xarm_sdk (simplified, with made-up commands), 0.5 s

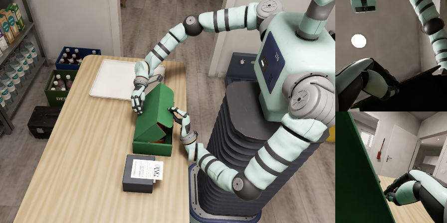R 514 -11 116, -25 64 -72, 53 72 45, 0, tips 11 41 102, 18 44 105, 3 41 106. L 391 24 179, 80 -58 17, 21 -1 -98, 0, tips 10 -28 104, 17 -37 104, 4 -42 105. Base. Camera 444 709 919, -4 -67 -74, -100 -3 8
right.set_servo_cartesian([514.4, -10.7, 116.5, 148.0, -31.4, 161.7])
right.set_gripper_position(0)
right.move_thumb(11.0, 41.1, 102.1)
right.move_index(18.0, 43.9, 105.4)
right.move_middle(2.6, 41.0, 105.5)
left.set_servo_cartesian([390.8, 24.0, 179.1, -80.0, 6.6, -124.9])
left.set_gripper_position(0)
left.move_thumb(10.3, -28.2, 103.6)
left.move_index(17.0, -37.0, 103.7)
left.move_middle(3.8, -42.5, 104.8)
base.move(0.0, 0.0, 0.0)

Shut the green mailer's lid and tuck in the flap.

right.set_servo_cartesian([517.2, -11.3, 120.7, 148.0, -31.4, 161.2])
right.move_thumb(13.5, 41.1, 101.9)
right.move_index(17.6, 38.5, 103.5)
right.move_middle(3.5, 36.9, 103.6)
left.set_servo_cartesian([401.9, 23.4, 168.5, -87.4, 1.6, -126.4])
left.move_thumb(11.0, -32.2, 102.6)
left.move_index(17.1, -35.1, 102.7)
left.move_middle(3.6, -40.4, 103.9)
base.move(-0.1, -0.2, 0.0)
